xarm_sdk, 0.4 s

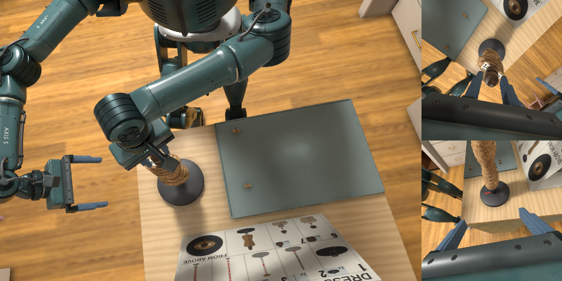R 563 -209 185, -21 67 -71, 96 30 0, 110. L 523 -30 301, 0 0 -100, 63 -78 0, 36. Base. Camera 694 152 900, -33 -10 -94, -4 100 -9
right.set_servo_cartesian([563.4, -208.9, 184.9, -179.6, -44.8, 106.9])
right.set_gripper_position(850)
left.set_servo_cartesian([523.4, -29.6, 300.5, -179.9, -0.2, 39.0])
left.set_gripper_position(282)
base.move(0.0, 0.0, 0.0)

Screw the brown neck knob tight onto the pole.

left.set_servo_cartesian([523.5, -29.4, 300.6, -179.9, -0.2, 89.4])
base.move(0.0, 0.1, 0.0)
